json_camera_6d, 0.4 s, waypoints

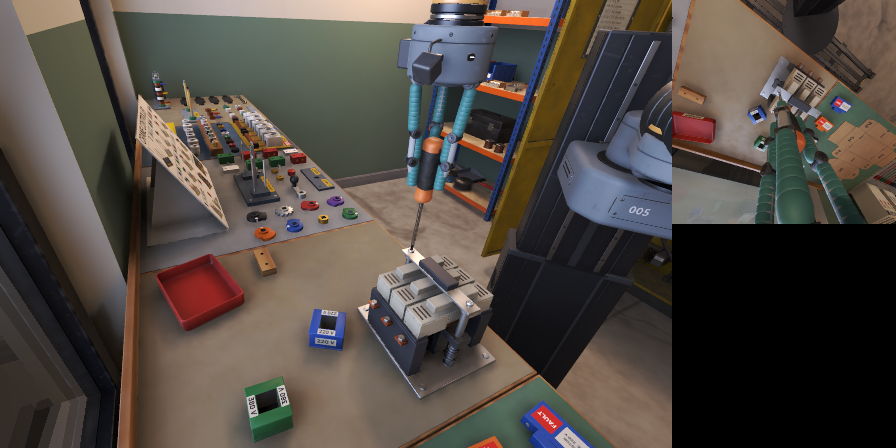R 140 -74 506, -2 85 53, 98 -9 18, 31. Base. Camera 1345, 4 -84 -54
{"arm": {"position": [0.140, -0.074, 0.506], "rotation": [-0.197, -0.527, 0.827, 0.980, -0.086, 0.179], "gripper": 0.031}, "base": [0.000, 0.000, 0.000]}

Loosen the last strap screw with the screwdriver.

{"arm": {"position": [0.141, -0.072, 0.507], "rotation": [-0.909, -0.242, 0.339, 0.417, -0.500, 0.759], "gripper": 0.020}, "base": [0.000, 0.000, 0.000]}
